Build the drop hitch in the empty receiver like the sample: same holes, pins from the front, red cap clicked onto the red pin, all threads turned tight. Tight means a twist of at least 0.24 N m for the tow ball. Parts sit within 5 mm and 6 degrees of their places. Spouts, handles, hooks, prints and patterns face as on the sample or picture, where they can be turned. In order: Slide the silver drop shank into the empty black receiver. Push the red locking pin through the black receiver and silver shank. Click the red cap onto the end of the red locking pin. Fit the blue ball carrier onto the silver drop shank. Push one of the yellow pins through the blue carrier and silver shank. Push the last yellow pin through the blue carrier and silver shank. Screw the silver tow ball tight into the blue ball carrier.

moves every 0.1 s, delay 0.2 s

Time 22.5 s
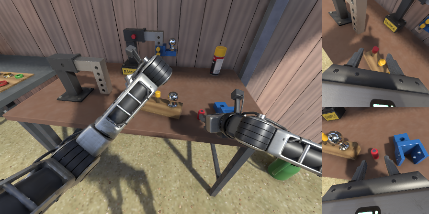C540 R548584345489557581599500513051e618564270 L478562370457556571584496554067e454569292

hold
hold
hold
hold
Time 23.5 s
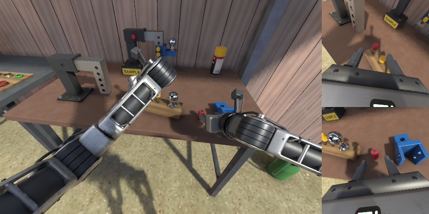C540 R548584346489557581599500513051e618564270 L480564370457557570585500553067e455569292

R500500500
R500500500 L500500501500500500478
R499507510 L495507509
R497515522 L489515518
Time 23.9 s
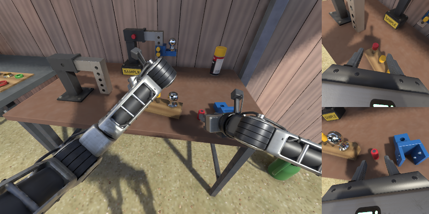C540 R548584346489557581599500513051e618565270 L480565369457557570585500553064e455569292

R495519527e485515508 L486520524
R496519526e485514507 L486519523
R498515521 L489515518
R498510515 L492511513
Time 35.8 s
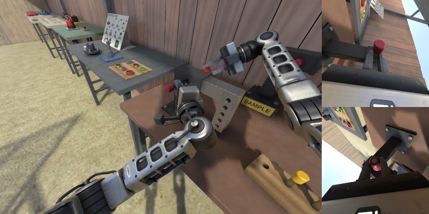C540 R547556382416553508544576452025e590547309 L517554355483500599500400500014e466585275

R498500501 L502501503
hold
R500501500
R510500488
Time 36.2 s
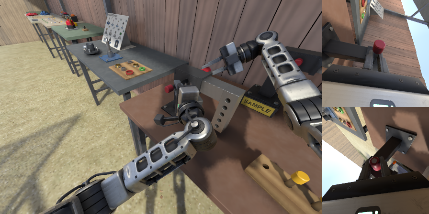C540 R546556382416553508543577452025e589547309 L516554355483500599499400500014e466585275

R524500472
R534501461 L503501502
R534501458
R532501458
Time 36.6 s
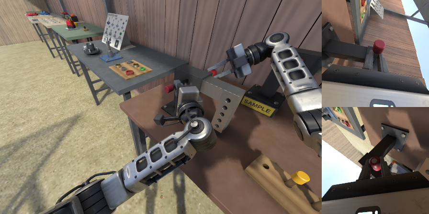C540 R553556374416553509543577452025e595552304 L516554355483500599499400499014e466585275

R532501459
R533501459
R532501459e529501460
R527501459
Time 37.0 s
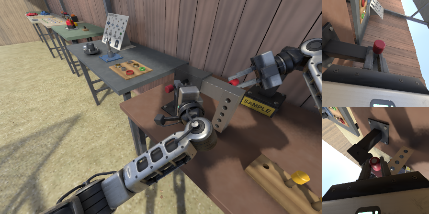C540 R567556357416553509543577452025e609559289 L517554355483500598499400499014e466585275

R520501459
R505501462
R490502467
R481503473
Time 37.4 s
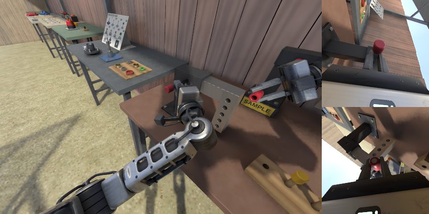C540 R577556339416553509543577452025e621559272 L517555355483500598499400499014e466585275

R478502478
R480501489
R484501500
R488501507
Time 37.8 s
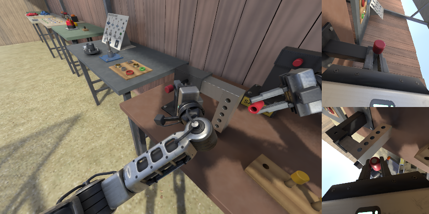C540 R569557328416553509544576452025e623563261 L517555355483500598499400499014e466585275

R490501509
R492500510
R491500511
R493501509e500497506
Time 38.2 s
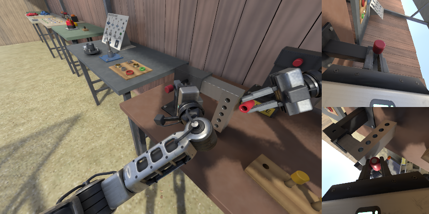C540 R564557330416553508544576452025e622564263 L516555355483500598499400499014e466585275

hold
R496501504 L499501501
hold
hold
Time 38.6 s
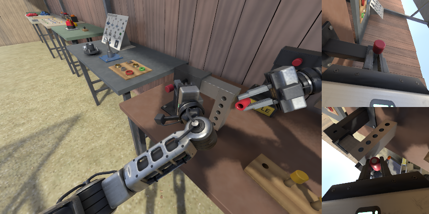C540 R562557331416553507544576453025e621562266 L517554356483499599499400499014e466585275

R505500503 L500501501500499500500
R518500502 L501500501500497500500
R530499511 L504500502500497500500
R533498524 L505500503500497500500
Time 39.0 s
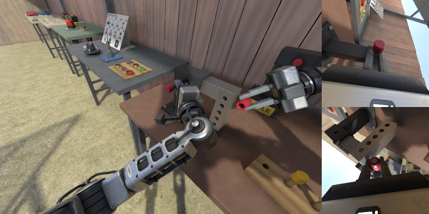C540 R564557332416553508543576452025e622562265 L517554355483499598499400499014e466585275

R520498537 L505500504
R502499542 L505500505
R486499543 L505500505
R475499541 L506500505e502493507
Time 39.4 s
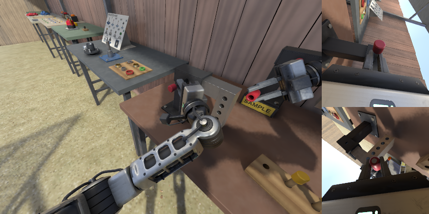C540 R574556343415553508543576452025e621559272 L519554357479499598499400499014e470583275

R470499539 L506500505e501491509
R469500539 L506500505e501491509
R470500539 L506500505e502493506
R470500539 L505500505
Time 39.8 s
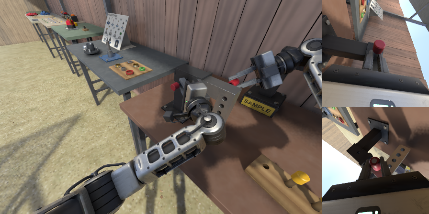C540 R564556360416553508543576452025e610557289 L522554359479499598499400499014e471580278

R469499539 L504500503
R469499539
R478499527 L500500501
R490500512
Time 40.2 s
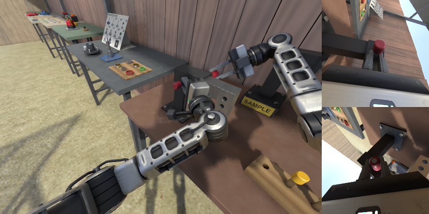C540 R551556377415553508543576452025e596552303 L524554361479499598499400499014e472578280

hold
hold
hold
hold
R499500500
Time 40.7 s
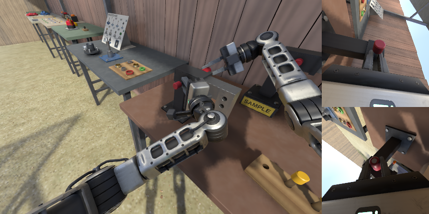C540 R547556382416553508543577452025e590547308 L524554361479499598499400499014e472578280

hold
hold
L500501500500500500531
hold
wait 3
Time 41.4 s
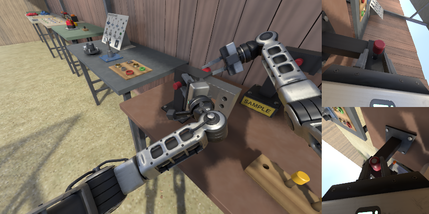C540 R547556382416553508543576452025e589547308 L524555361479499598499400499045e472578280

L495499496499502500500
L489500491499504501500
L484501488500505501500
L485501487500505501500
L489500491500504501500
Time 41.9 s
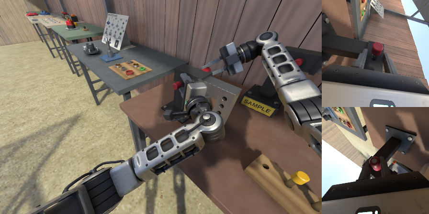C540 R547556382416553508543577452025e589547308 L521554359482500598500400500045e469580279

hold
hold
R500500500
hold
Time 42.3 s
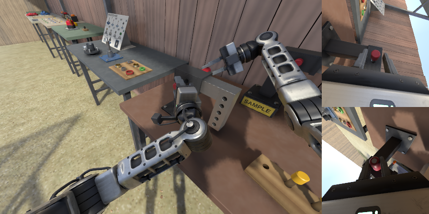C540 R547556382416553508543577452025e590547308 L517555355488500599501400500045e462584277

L499500499
L498500498
L498500498
hold
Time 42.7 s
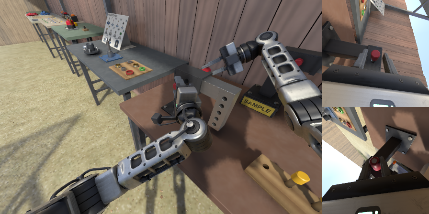C540 R547556382416553508543577452025e589547308 L517555355488500599501400500045e462584277

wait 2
L499500500
L499500500499500500460
L500500500499500500460
L501500500500500500460
L500501500500500500490
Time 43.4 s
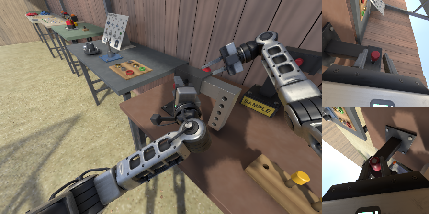C540 R546556382416553508543577452025e589547308 L516555355488500599501400500042e461584277

L500501500500500500490
L500501500500500500490
hold
hold
